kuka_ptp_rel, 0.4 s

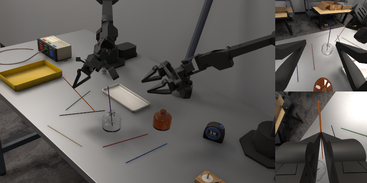R joints 52 19 94 -48 50 -53, 465 -142 126, 69 -5 -72, -55 -68 -48, 2. L joints 67 -4 125 -94 36 -65, 340 110 195, 81 -43 -39, -46 -89 3, 66. Camera 1062 784 729, -62 -62 -49, -73 68 6

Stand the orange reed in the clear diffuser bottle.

R: PTP_REL {A1 9.72, A2 -6.33, A3 10.33, A4 -32.19, A5 -8.04, A6 -3.39}
R: GRIP(0.0)
L: PTP_REL {A1 -0.24, A2 -0.83, A3 0.78, A4 -0.02, A5 -0.53, A6 -0.14}
